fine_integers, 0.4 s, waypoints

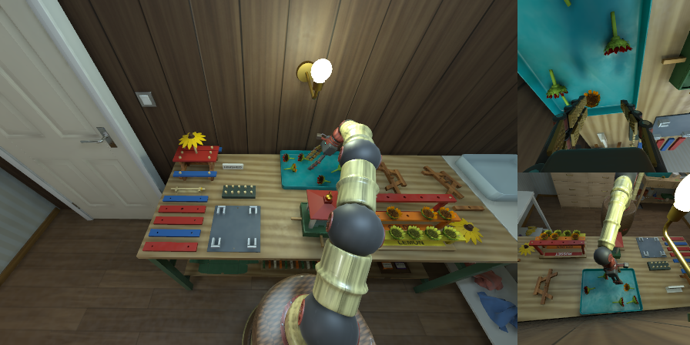R 686 -400 132, 22 41 -89, -88 48 0, 70. Base. Camera 53 157 927, 62 -23 -75, -35 -94 0
68577,-39961,13243,-13792,23312,3437,7019,0,0,0

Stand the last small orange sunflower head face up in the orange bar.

73595,-38309,8421,-12967,22378,4024,7020,10,21,1
